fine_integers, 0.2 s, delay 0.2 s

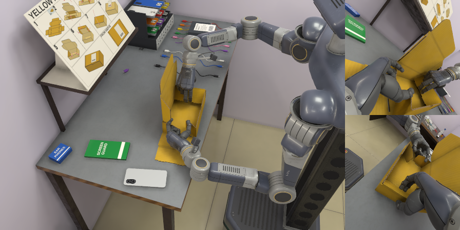R 517 -102 42, 0 -11 -99, -5 99 -11, 30, tips 15 27 123, 23 71 124, 6 73 126, -10 42 58, -22 41 53. L 509 91 62, 9 -99 -8, -100 -9 -2, 35, tips 24 -14 124, 19 -84 126, 6 -45 63, -10 -43 56, -22 -42 51. Base. Camera 273 907 1005, 21 -65 -73, -96 -29 -2
51688,-10178,4242,768,-31346,1692,3049,1479,2675,12262,2289,7100,12435,587,7347,12598,-996,4235,5818,-2162,4090,5261,50918,9095,6186,13277,-12415,12490,3541,2414,-1412,12358,1899,-8361,12650,623,-4546,6298,-987,-4260,5611,-2168,-4158,5138,0,0,0

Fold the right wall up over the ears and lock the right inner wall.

51794,-10480,4184,763,-31339,2120,1271,1755,5006,11527,2200,5688,12071,565,5525,11747,-999,4236,5767,-2162,4189,5158,50950,8953,5332,13355,-12353,12342,3618,1571,-1294,12382,1510,-8249,12615,628,-4467,6359,-995,-4269,5570,-2111,-4160,5129,3,-1,0
